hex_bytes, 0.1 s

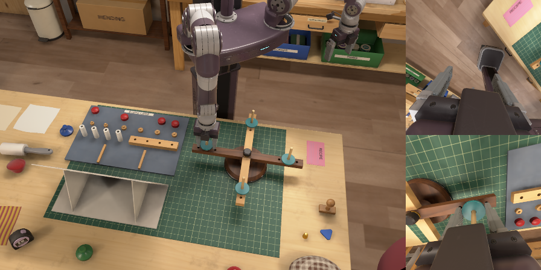R 7 1198 908, 0 100 1, -98 0 18, 53. L 551 998 1221, 0 100 0, -91 0 -42, 94. Base. Camera 1311, -1 78 62, 100 1 0

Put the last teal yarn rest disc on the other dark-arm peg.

7F97FF83780080080080F7FC8027FE800800800000800800800
